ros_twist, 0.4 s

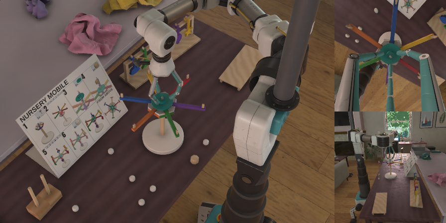R 400 -89 261, 1 -1 -100, -7 -100 1, 46, tips 0 -29 199, 26 14 199, -26 15 199. Base. Camera -165 832 1574, 31 -52 -79, -86 -50 -1

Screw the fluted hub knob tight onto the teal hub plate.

twist: {linear: {x: -0.041, y: 0.039, z: 0.067}, angular: {x: -0.01, y: 0.00, z: 0.58}}
gripper: {position: 0.053}
thumb: {thumb_x: 0.000, thumb_y: -0.009, thumb_z: 0.000}
index: {index_x: 0.007, index_y: 0.006, index_z: 0.000}
middle: {middle_x: -0.007, middle_y: 0.003, middle_z: 0.000}
cmd_vel: {linear: {x: 0.000, y: 0.000}, angular: {z: 0.000}}
